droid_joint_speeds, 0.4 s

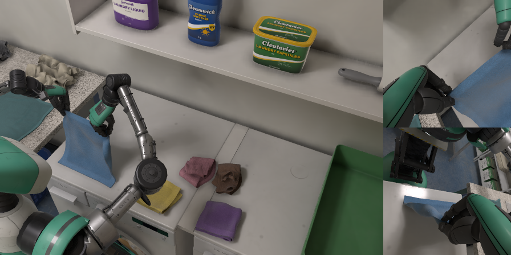R joints 111 22 -69 74 118 -107 -86, 508 -36 1041, 24 1 -97, -82 55 -19, 0, tips 22 46 122, 20 61 127, 5 45 122, -13 47 121, -28 49 109. L joints 110 59 -65 115 83 -86 46, 510 158 1053, -3 -9 -100, -98 22 1, 0, tips 16 -43 125, 22 -57 127, 3 -45 124, -13 -47 121, -27 -49 110. Torso joints 161. Base. Camera -224 -719 2066, 62 30 -72, 44 -90 0

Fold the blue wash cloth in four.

[-0.05, -0.10, -0.10, -0.23, -0.26, 0.10, -0.15, 1.00, 0.000, 0.000, 0.000, 0.000, 0.000, 0.000, 0.000, 0.000, 0.000, 0.000, 0.000, 0.000, 0.000, 0.000, 0.000, -0.12, -0.15, -0.13, -0.21, -0.27, 0.10, -0.01, 1.00, 0.000, 0.000, 0.000, 0.000, 0.000, 0.000, 0.000, 0.000, 0.000, 0.000, 0.000, 0.000, 0.000, 0.000, 0.000, 0.000, 0.000, 0.000, 0.000]
